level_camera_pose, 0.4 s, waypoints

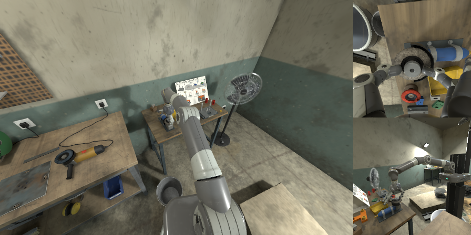R -69 755 789, 0 100 0, -37 0 93, 47, tips 0 -36 157, 30 125 157, 0 34 160, -30 125 157. Base. Head -8 43. Camera 875, 0 68 74, 100 0 0
R483689447500600500463500593047t500500500i500500500m500500500r500500500 B500500500 E500500

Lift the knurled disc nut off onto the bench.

R483689447500600500541500591047 E501500
